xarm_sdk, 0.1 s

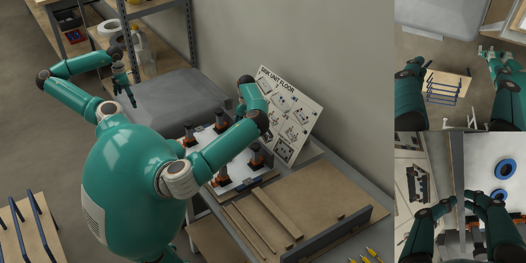R 532 -12 979, -4 2 -100, -98 18 4, 10, tips 0 -14 145, 12 13 146, -12 13 146. L 221 454 1075, 0 0 -100, 0 -100 0, 126, tips 0 75 145, 12 -74 147, -12 -74 147. Base. Camera -443 -1043 2158, 44 63 -64, 77 -63 -9
right.set_servo_cartesian([532.1, -12.3, 978.6, 177.6, 0.6, -100.4])
right.set_gripper_position(66)
right.move_thumb(0.0, -13.6, 144.5)
right.move_index(11.5, 13.3, 146.3)
right.move_middle(-11.5, 13.3, 146.3)
left.set_servo_cartesian([220.7, 453.9, 1075.5, 180.0, 0.0, 0.0])
left.set_gripper_position(850)
left.move_thumb(0.0, 75.1, 145.5)
left.move_index(11.5, -74.1, 146.5)
left.move_middle(-11.5, -74.1, 146.5)
base.move(0.0, 0.0, 0.0)

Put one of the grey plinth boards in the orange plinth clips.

right.set_servo_cartesian([532.0, -12.3, 976.5, 177.6, 0.5, -100.4])
right.set_gripper_position(0)
right.move_thumb(0.0, -11.1, 143.5)
right.move_index(11.5, 10.8, 145.3)
right.move_middle(-11.5, 10.8, 145.3)
left.set_servo_cartesian([220.8, 453.9, 1075.3, 180.0, 0.0, 0.0])
base.move(0.0, 0.1, 0.0)
